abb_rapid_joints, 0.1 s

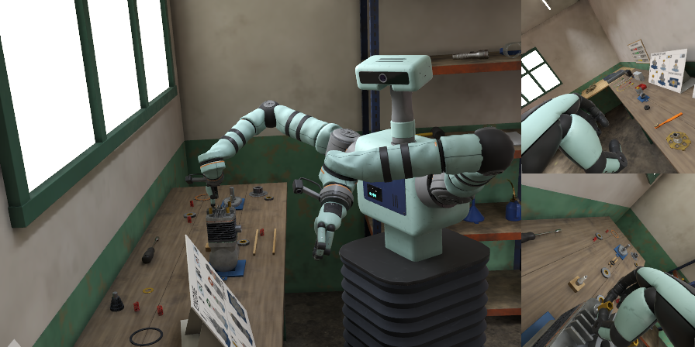R joints 100 92 -112 102 -139 118 -78, 384 -519 224, 0 0 -100, -42 -91 0, 2, tips 15 28 91, 16 47 92, 6 37 57. L joints 123 82 -112 104 -149 95 -95, 549 402 414, 41 11 -91, -44 -85 -30, 13, tips 14 -21 91, 14 -57 91, 6 -36 62. Torso joints 330. Base. Camera 1076 1279 886, -42 -86 -28, -89 45 -7
T_ROB_R: MoveAbsJ [99.6,91.6,-112.1,102.0,-138.7,117.8,-78.3], vmax, fine, tool0;
T_ROB_R: g_MoveTo 1.5;
T_ROB_R: Set_thumb [15.0,27.9,91.2];
T_ROB_R: Set_index [15.7,46.9,92.1];
T_ROB_R: Set_middle [5.7,37.2,56.8];
T_ROB_L: MoveAbsJ [123.0,82.5,-112.3,104.5,-149.5,95.2,-95.0], vmax, fine, tool0;
T_ROB_L: g_MoveTo 12.6;
T_ROB_L: Set_thumb [14.2,-21.5,90.9];
T_ROB_L: Set_index [14.2,-57.2,91.5];
T_ROB_L: Set_middle [5.6,-36.1,62.1];
Set_torso [329.9];
Set_base [0.0,0.0,0.0];

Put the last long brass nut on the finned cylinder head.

T_ROB_R: MoveAbsJ [97.3,85.9,-110.9,90.2,-131.9,127.8,-69.2], vmax, fine, tool0;
T_ROB_R: g_MoveTo 0.0;
T_ROB_R: Set_thumb [15.1,30.0,89.8];
T_ROB_R: Set_index [15.7,44.4,91.1];
T_ROB_R: Set_middle [5.7,36.7,58.3];
T_ROB_L: MoveAbsJ [123.0,82.4,-112.3,104.4,-149.4,95.1,-95.0], vmax, fine, tool0;
T_ROB_L: g_MoveTo 12.9;
T_ROB_L: Set_thumb [14.1,-21.5,90.9];
T_ROB_L: Set_index [14.2,-57.6,91.6];
T_ROB_L: Set_middle [5.6,-36.4,61.8];
Set_base [-0.1,0.0,0.0];
